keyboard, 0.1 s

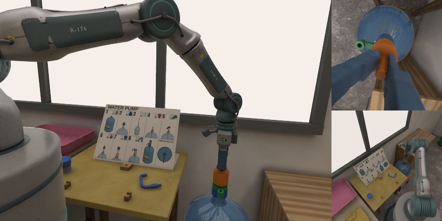R 227 357 698, 0 100 0, 33 0 94, 14. Base. Camera 465, 1 21 98, 100 -3 0

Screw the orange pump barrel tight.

> d1 r1 s1 e12 x6
